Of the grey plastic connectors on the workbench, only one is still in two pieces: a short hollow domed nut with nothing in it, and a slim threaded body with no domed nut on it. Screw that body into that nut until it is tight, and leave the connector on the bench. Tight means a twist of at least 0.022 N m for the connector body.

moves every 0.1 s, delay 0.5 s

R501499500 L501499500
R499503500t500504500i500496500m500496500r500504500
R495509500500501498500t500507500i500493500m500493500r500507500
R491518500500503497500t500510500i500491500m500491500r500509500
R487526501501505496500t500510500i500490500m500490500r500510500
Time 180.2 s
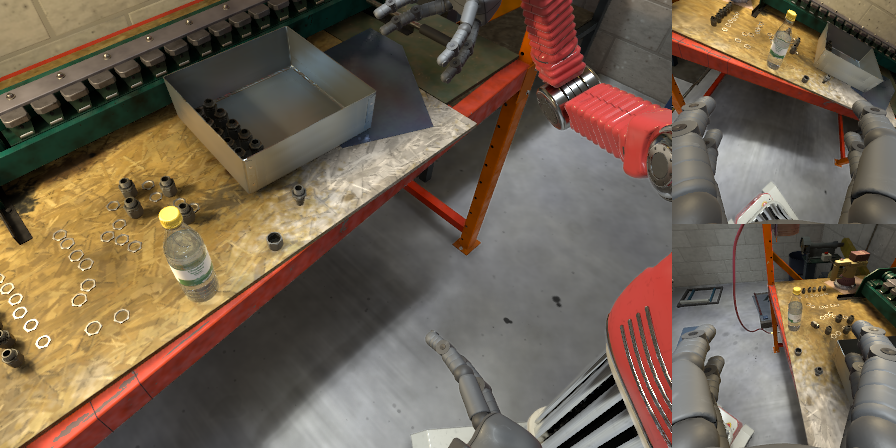C552 R524601420424540449444498583126t518426647i518574647m482574647r482426647e609649449 L514629293442549565557467575126t518574647i518426647m482426647r482574647e566656198

R484530501501506494500t500508500i500490500m500490500r500510500
R483531502502506493500t500506500i500489500m500489500r500511500
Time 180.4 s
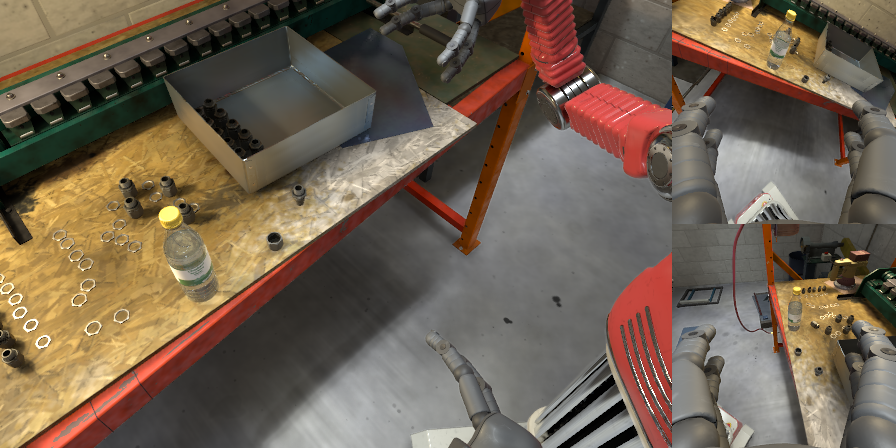C552 R525601420424540449444498583126t518426647i518573647m482573647r482426647e609649449 L514629293442549565557467575126t518574647i518426647m482426647r482574647e566656198

R483531502502506493500t500505500i500489500m500489500r500511500
R483531502503507494500t500506500i500489500m500489500r500511500
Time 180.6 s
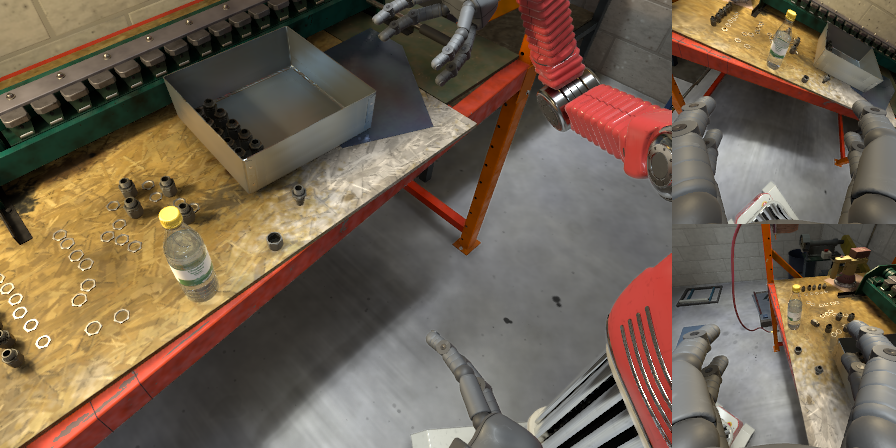C552 R523604420424541450445499583120t518432647i518568647m482568647r482432647e609650449 L514629293442549565557467575126t518574647i518426647m482426647r482574647e566656198

R484531502503508494500t500507500i500489500m500489500r500511500
R484530502503508493500t500508500i500489500m500489500r500511500
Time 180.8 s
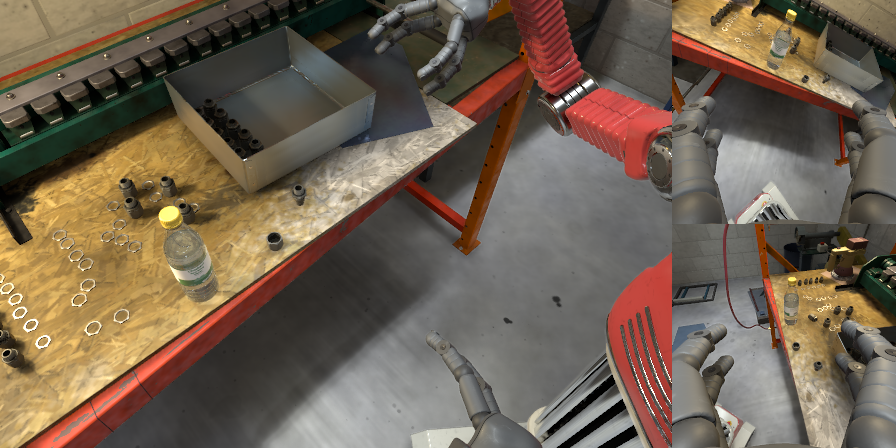C552 R520610420423544453448500585107t518439647i518562647m482562647r482438647e610652448 L514629293442549565557467575126t518574647i518426647m482426647r482574647e566657198

R484530501504508493500t500508500i500489500m500489500r500511500
R483530502504508493500t500508500i500489500m500489500r500511500
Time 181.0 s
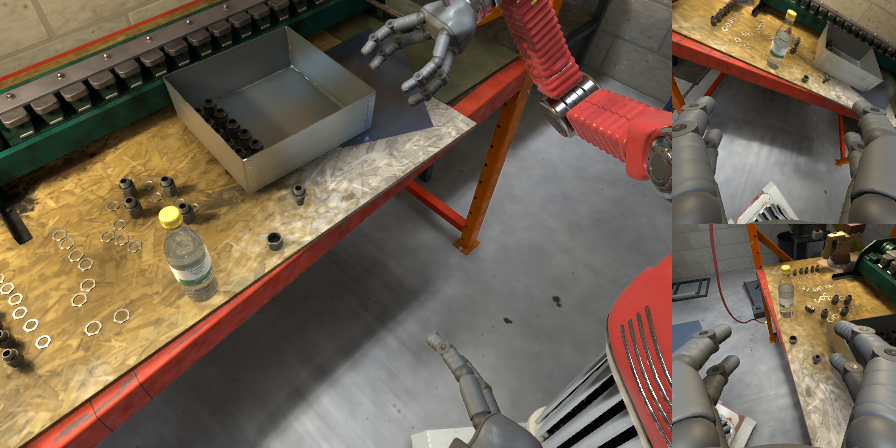C552 R516617420424548457451501587097t518442647i518555647m482555647r482445647e611652447 L514629293442549565557467575126t518574647i518426647m482426647r482574647e566656198

R484530501504508493500t500508500i500489500m500489500r500511500
R484531502504509492500t500508500i500488500m500488500r500512500
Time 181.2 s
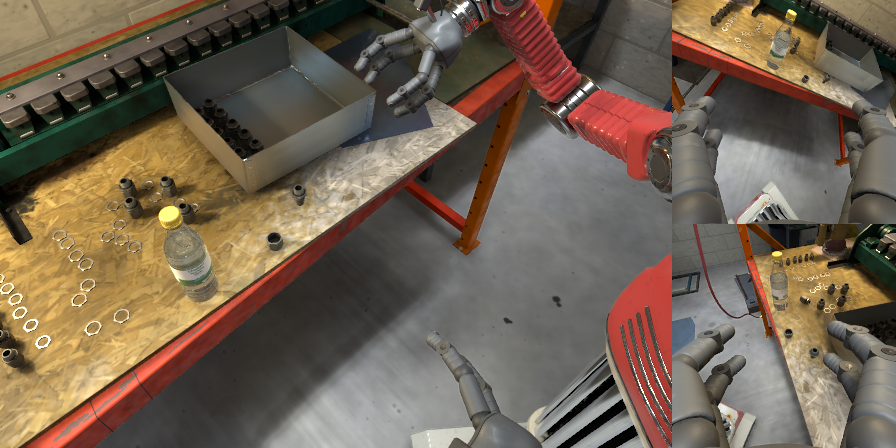C552 R512624421424553462456502590086t518446647i518548647m482548647r482452647e612653447 L514629293442549565557467575126t518574647i518426647m482426647r482574647e566656198

R483531501505509492500t500509500i500494500m500494500r500506500
R483530501505509493500t500510499i500494499m500494499r500506499
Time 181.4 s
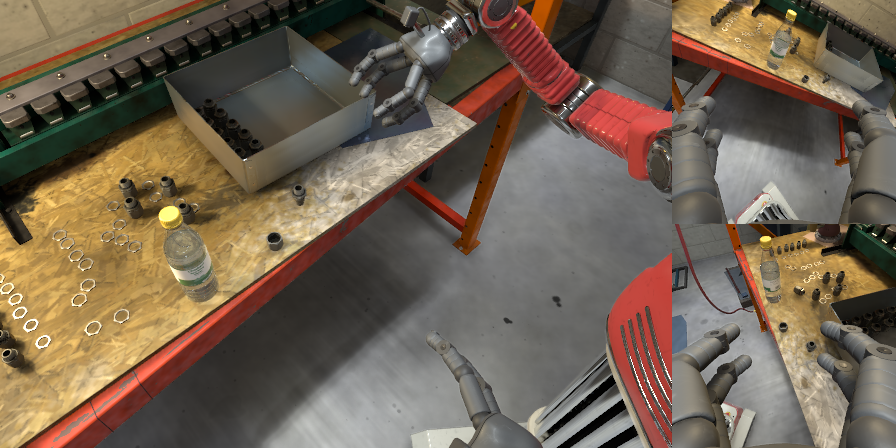C552 R509630421425557467461502592074t518451647i518542647m482542647r482458647e613653447 L514629293442549565557467575126t518574647i518426647m482426647r482574647e566656198

R484530501505509494500t500511500e493478508
R484531501504509493500t500501500i500498500m500498500r500502500e490473509
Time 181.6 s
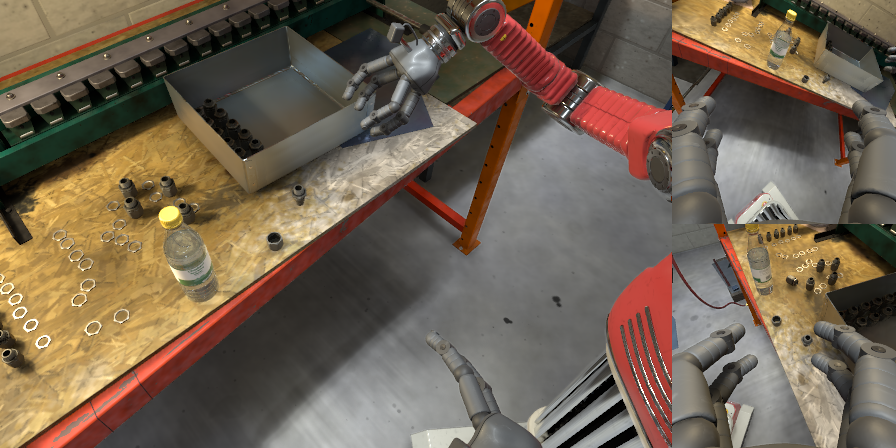C552 R505637422426562473467501594063t518456647i518535647m482535647r482465647e613651448 L514629293442549565557467575126t518574647i518426647m482426647r482574647e566656198

R485530500504509493500t500503499i500492498m500492498r500508498e485470508
R486526499504509494500t500502500i500499500m500499500r500501500e482466507
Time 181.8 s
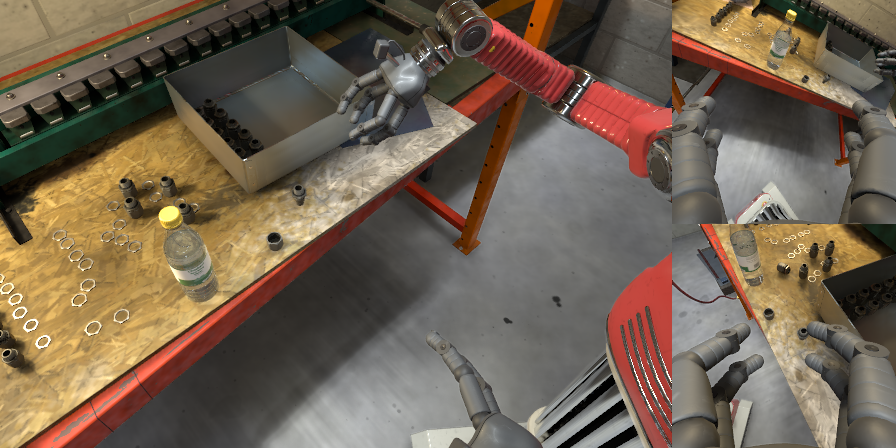C552 R502644422429567480473500596051t518462647i518528647m482528647r482472647e612649449 L514629293442549565557467575126t518574647i518426647m482426647r482574647e566656198

R488524500504508495500t500505500e482455507
R491518501503507496500t500504500e486471504
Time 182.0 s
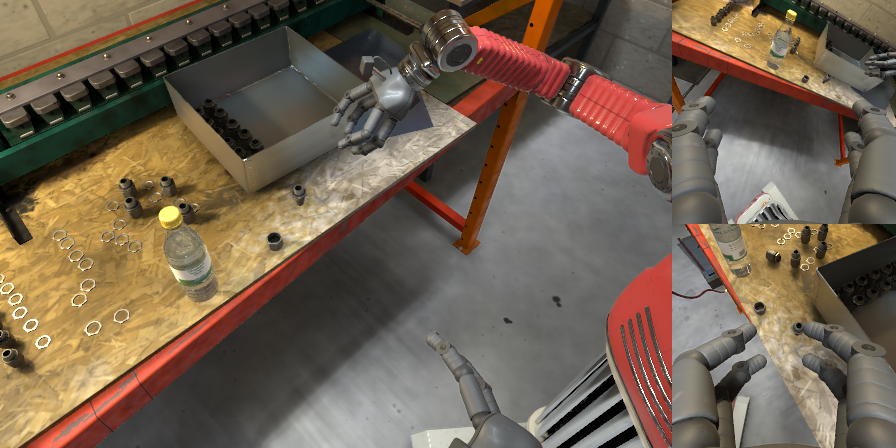C552 R498651423431571487479497598042t518468647i518526647m482526647r482474647e610645451 L514629293442549565557467575126t518574647i518426647m482426647r482574647e566656198

R494514502502505497500t500502499i500497499m500497499r500503499e486498498
R495512499501504498500t500505499i500491498m500491498r500509498
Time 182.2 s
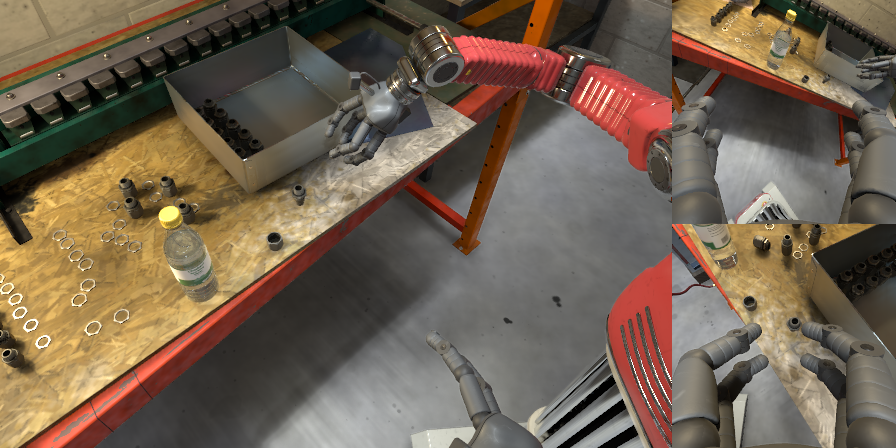C552 R495658423434575494485495599038t518470647i518525646m482525646r482475646e608639452 L515629293442549565557467575126t518574647i518426647m482426647r482574647e566657198

R495512499502504498500t500501500i500501500m500501500r500499500
R494511499502504498500t500500501i500504501m500504501r500496501 L500498500
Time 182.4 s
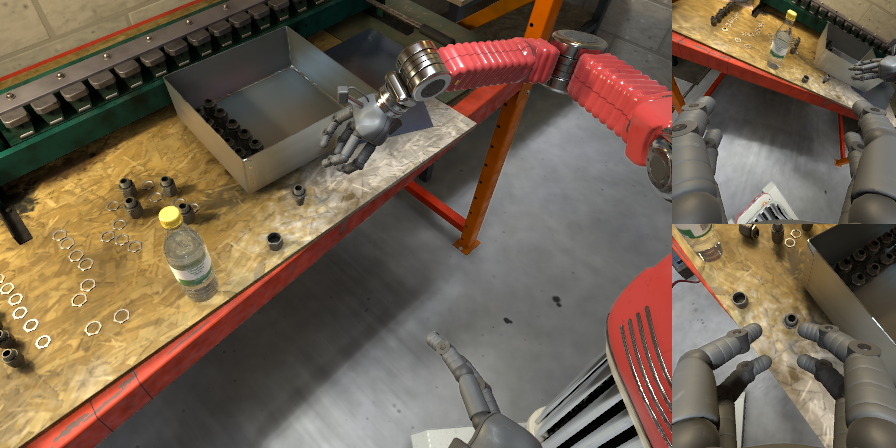C552 R492663423437578500491493599033t518473646i518522646m482522646r482478646e605632454 L514629293442549565557467575126t518574647i518426647m482426647r482574647e566656198

R492515499503506497500
R490520499503508496500
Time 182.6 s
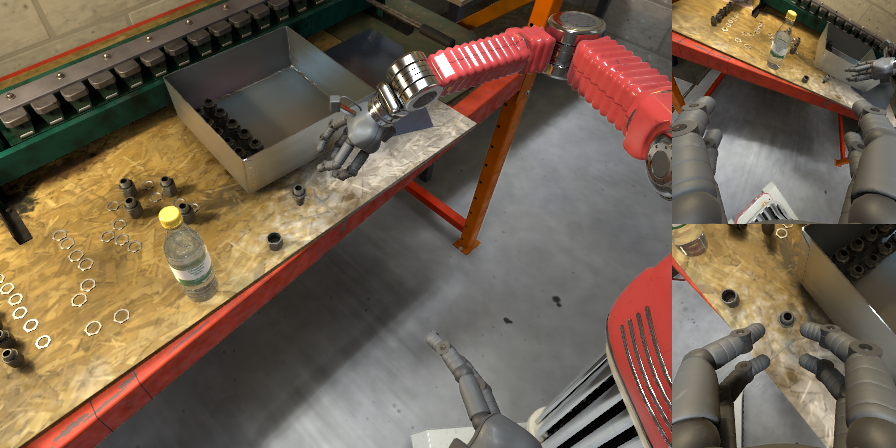C552 R490667424439579505496491599032t518475646i518523646m482523646r482477646e601624455 L514629293442549565557467575126t518574647i518426647m482426647r482574647e566656198

R490520499503509496500
R492515499502508496500
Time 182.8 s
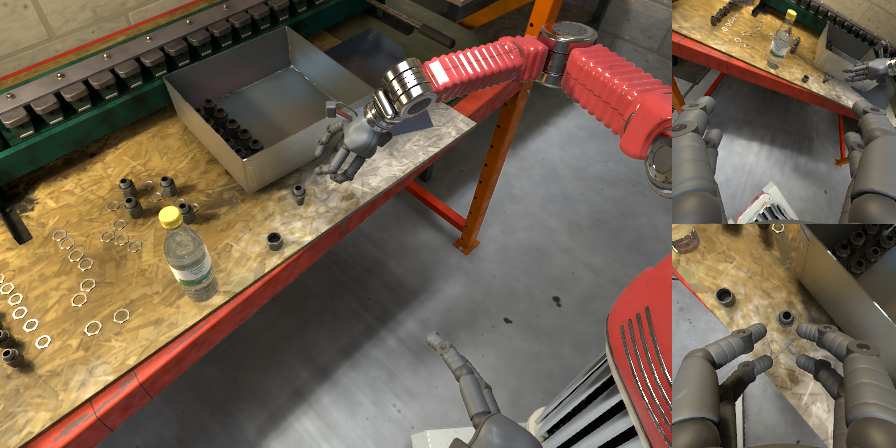C552 R489670424441580507499490599025t518477646i518518645m482518645r482482645e599628454 L514629293442549565557467575126t518574647i518426647m482426647r482574647e566657198

R496508499502505498500
R499503500501503499500
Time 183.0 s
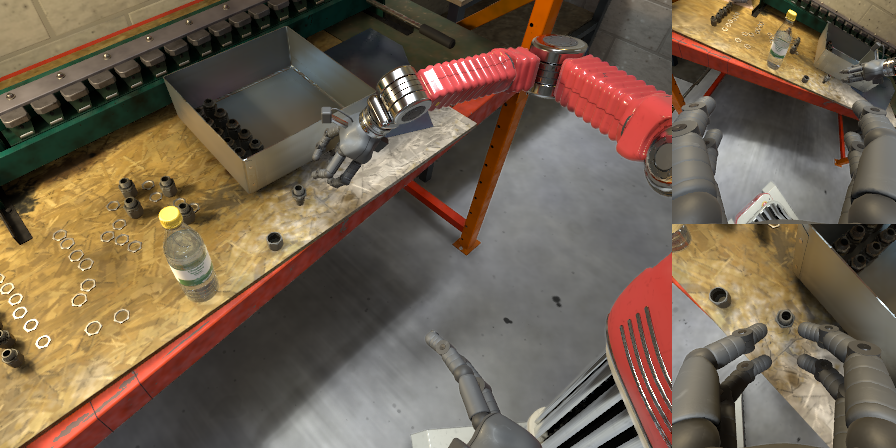C552 R488672424442581510501488599030t518477646i518522646m482522646r482478646e596633452 L514629293442549565557467575126t518574647i518426647m482426647r482574647e566657198

R500501501
hold
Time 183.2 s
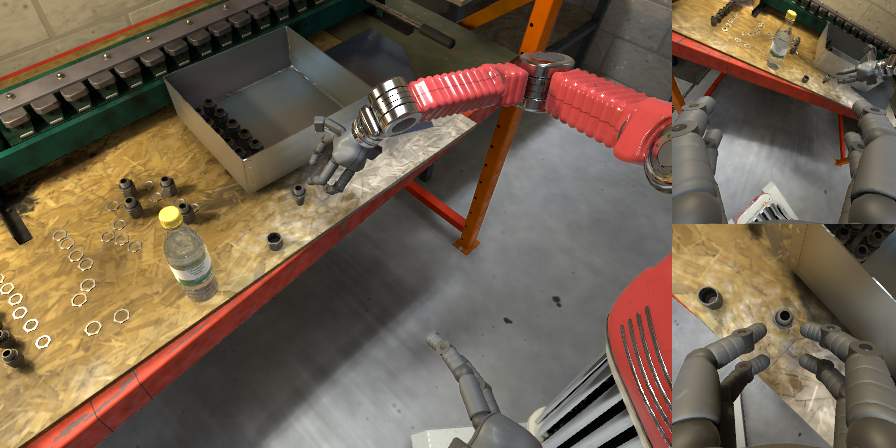C552 R486677423446583516507486599031t518476647i518523646m482523646r482477646e592640449 L514629293442549565557467575126t518574647i518426647m482426647r482574647e566656198

hold
hold
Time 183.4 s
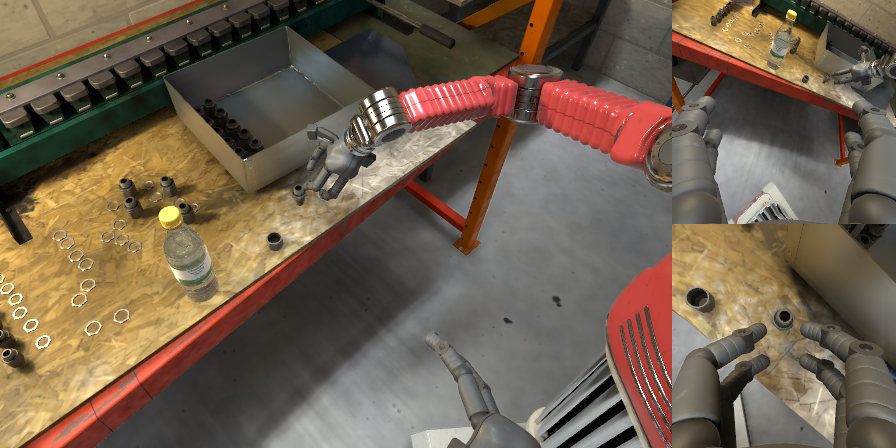C552 R484680423449584520512484598031t518476647i518524646m482524646r482477646e588644446 L514629293442549565557467575126t518574647i518426647m482426647r482574647e566656198

hold
hold
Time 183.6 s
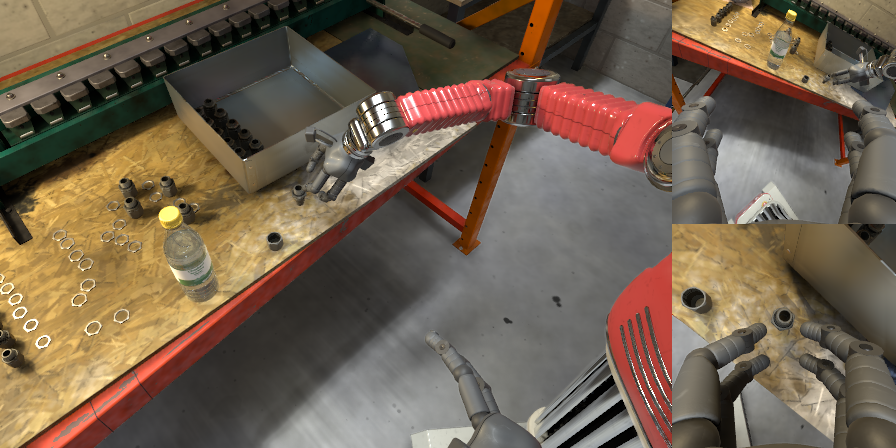C552 R484681423450584521513484598031t518476647i518524646m482524646r482476646e587646445 L514629293442549565557467575126t518574647i518426647m482426647r482574647e566656198

R501498500
R502497500 L502498500
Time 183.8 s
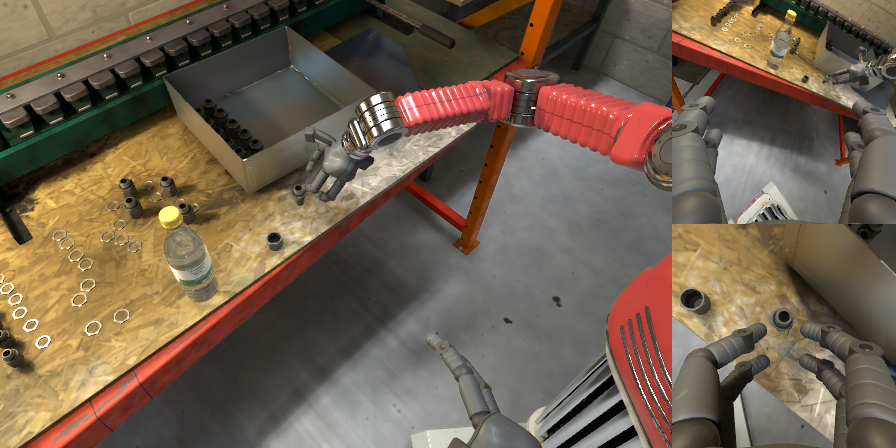C552 R484681424450584521514484598031t518476647i518524646m482524646r482476646e587646445 L514629293442549565557467575126t518574647i518426647m482426647r482574647e566656198

hold
hold
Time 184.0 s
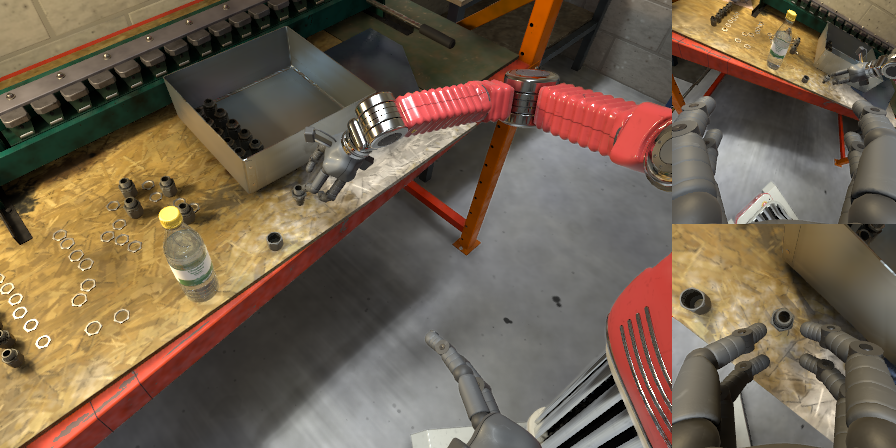C552 R484681424450584521513484598031t518476647i518524646m482524646r482476646e587646445 L514629293442549565557467575126t518574647i518426647m482426647r482574647e566656198

hold
R498501501498500496500
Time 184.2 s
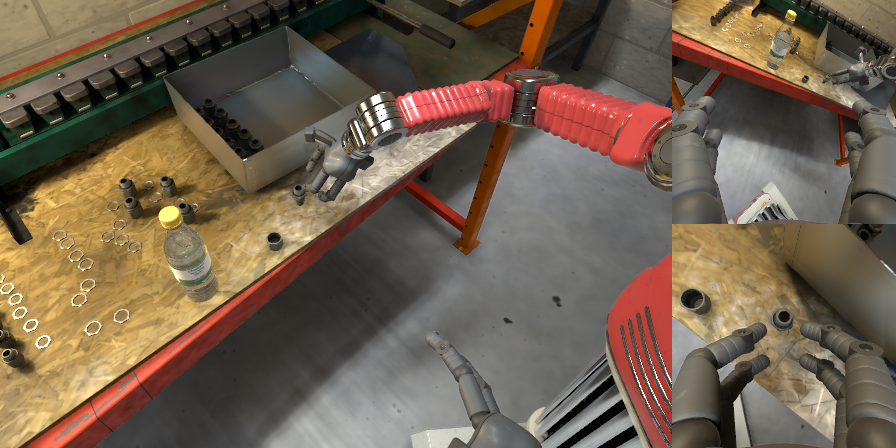C552 R484681424450584521513484598031t518476647i518524646m482524646r482476646e587646445 L514629293442549565557467575126t518574647i518426647m482426647r482574647e566656198

R495504502496500491500
R492507504493501485500
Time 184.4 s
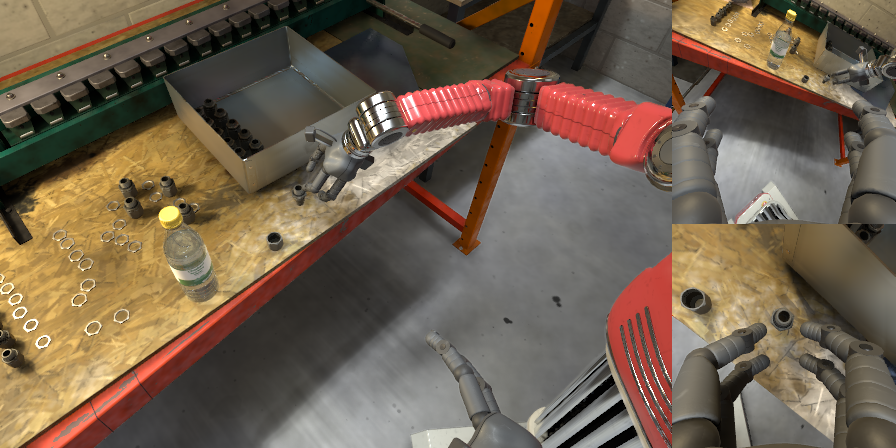C552 R484681423450584521513484598031t518476647i518524646m482524646r482476646e587646445 L515629293442549565557467575126t518574647i518426647m482426647r482574647e566656198

R490509505492501481500
R490509504491500480500
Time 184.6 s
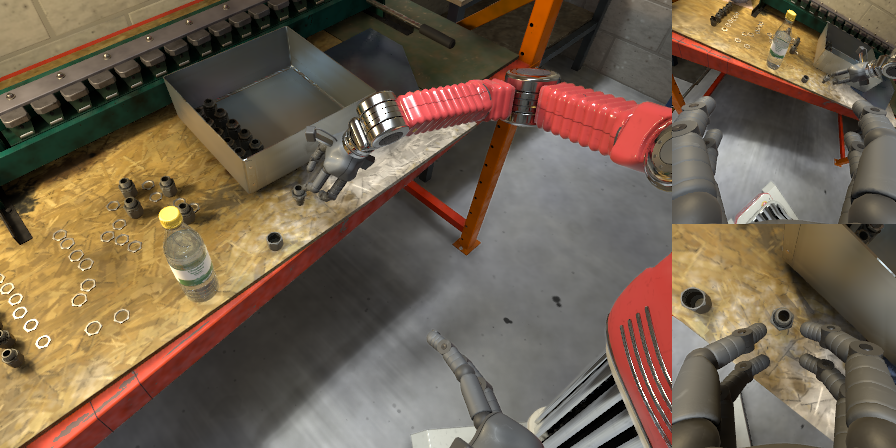C552 R484681423450584521513484598031t518476647i518524646m482524646r482476646e587646445 L515629293442549565557467575126t518574647i518426647m482426647r482574647e566656198

R491509504491500479500
R493508504492500481500 L501498500
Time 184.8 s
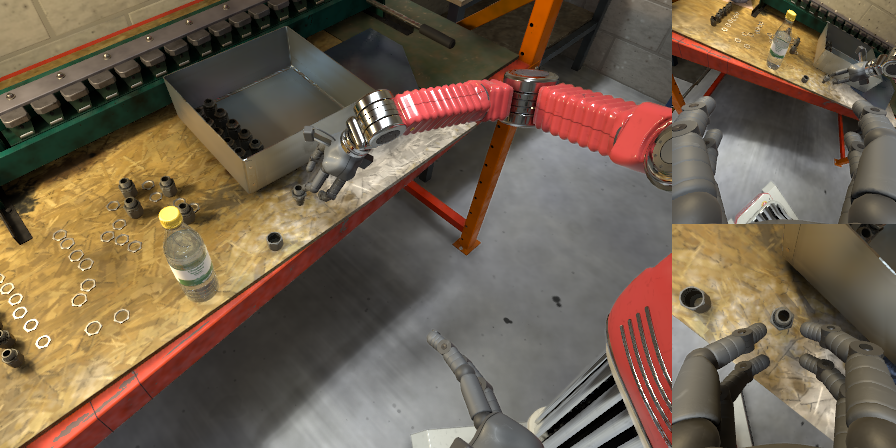C552 R484681424453586519513485598031t518476647i518524646m482524646r482476646e586646445 L515629293442549565557467575126t518574647i518426647m482426647r482574647e566656198

R494506502493500483500
R496504501495500488500
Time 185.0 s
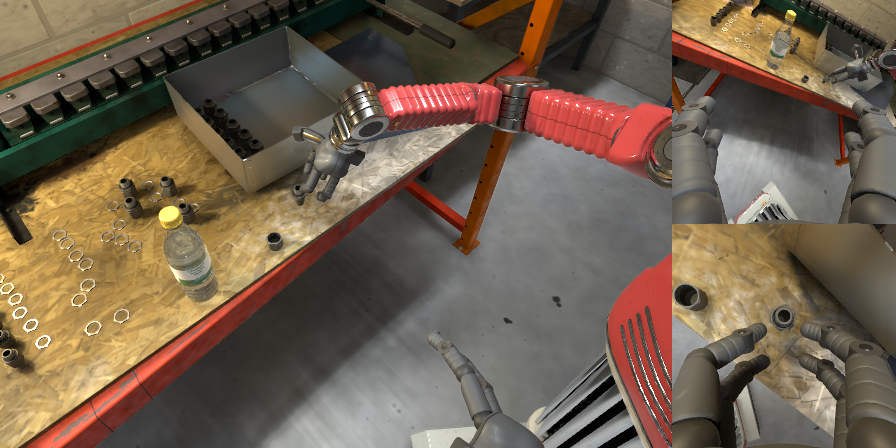C552 R482683425463592515512489599031t518476647i518524646m482524646r482476646e581647442 L515629293442549565557467575126t518574647i518426647m482426647r482574647e566656198

R498501501498500494500
R500500501500500498500
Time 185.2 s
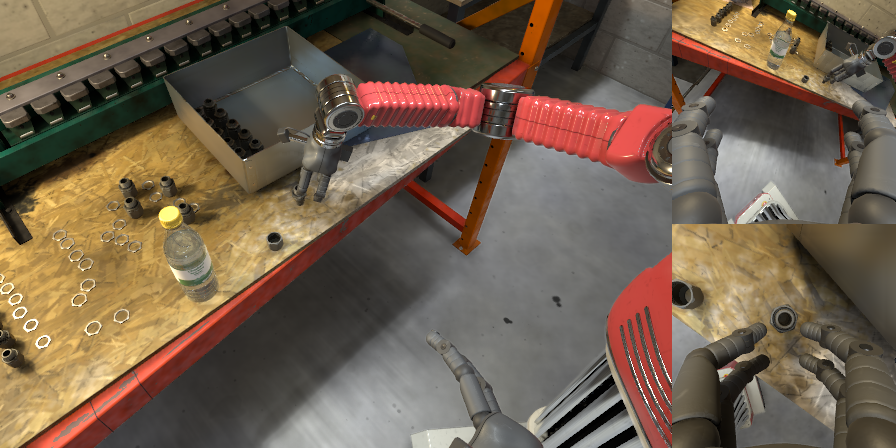C552 R480686425477597509510493599031t518476647i518524646m482524646r482476646e573648438 L515629293442549565557467575126t518574647i518426647m482426647r482574647e566656198

hold
R501499500500500500500
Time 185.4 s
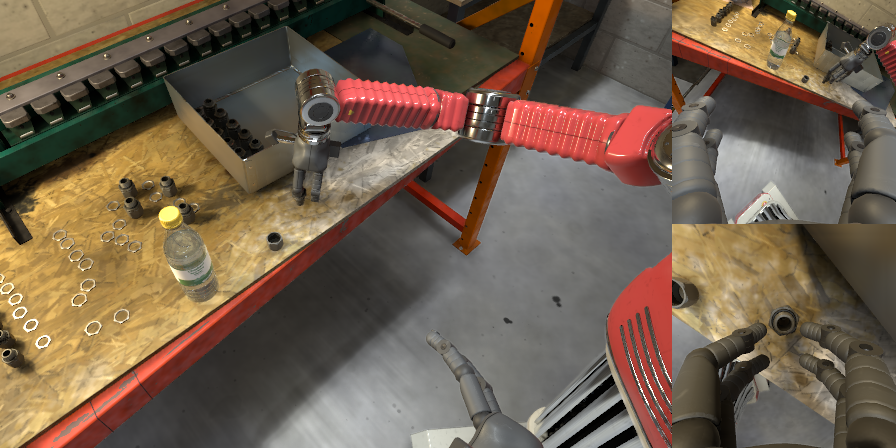C552 R479688426491600503510498599031t518476647i518524646m482524646r482476646e566647433 L514629293442549565557467575126t518574647i518426647m482426647r482574647e566656198

hold
hold
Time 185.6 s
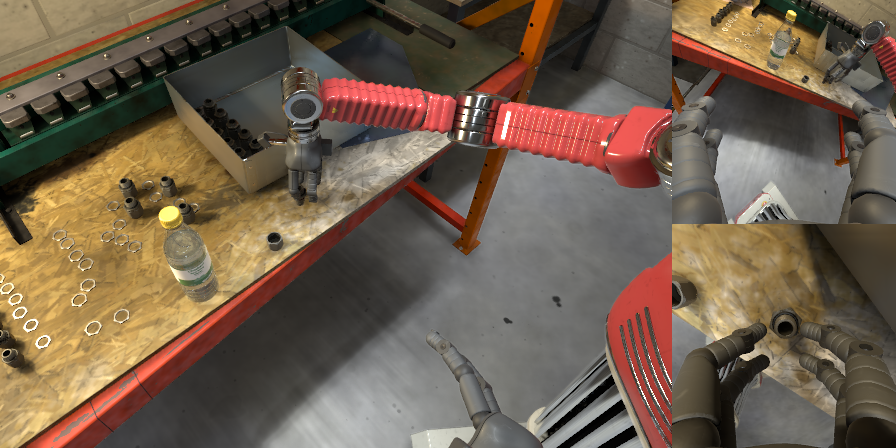C552 R478689426499600500509500600031t518476647i518524646m482524646r482476646e560646429 L514629293442549565557467575126t518574647i518426647m482426647r482574647e566656198

R501499501
R501500501
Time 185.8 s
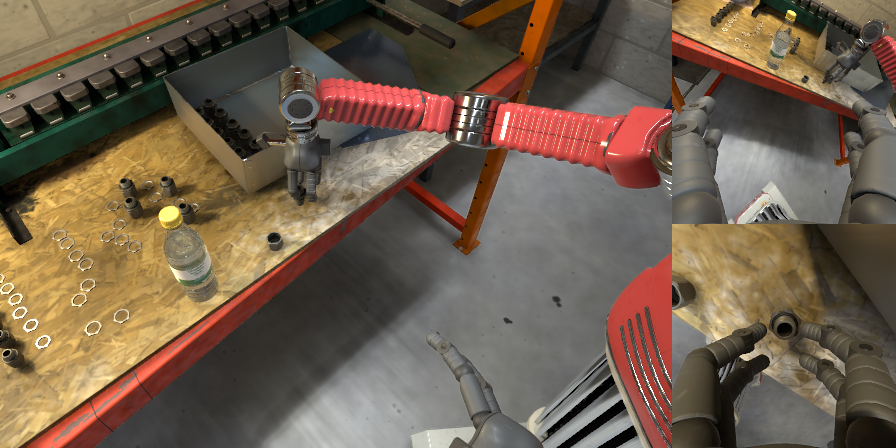C552 R478689426500600500510500600031t518476647i518524646m482524646r482476646e559645428 L515629293442549565557467575126t518574647i518426647m482426647r482574647e566656198

R501502501
R500503500
